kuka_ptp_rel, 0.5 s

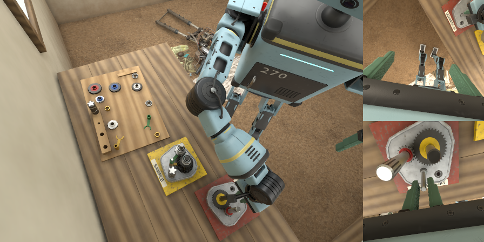R joints 105 7 -105 70 -89 73 105, 534 -9 867, 0 0 -100, -67 -75 0, 17. L joints 119 40 -66 113 110 -114 79, 395 177 1181, 0 0 -100, 0 -100 0, 110. Torso joints 460. Base. Camera 724 -252 1624, -47 -9 -88, -34 93 9

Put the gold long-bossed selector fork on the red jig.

R: PTP_REL {A1 6.37, A2 9.96, A3 0.55, A4 12.06, A5 0.76, A6 3.27, A7 3.52}
L: PTP_REL {A1 -0.05, A2 -0.03, A3 -0.04, A4 -0.03, A5 -0.04, A6 0.02, A7 -0.01}
